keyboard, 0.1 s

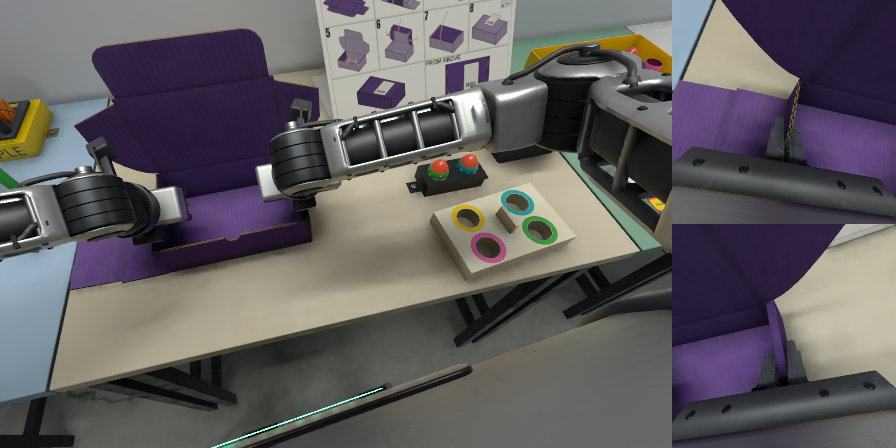R -65 441 360, -13 84 52, 97 0 24, 10. L -281 457 316, -13 83 54, 97 0 24, 2. Base. Head -17 57. Camera 478, 0 84 54, 100 0 0

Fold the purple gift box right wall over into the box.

R> f3 x1 L> x2
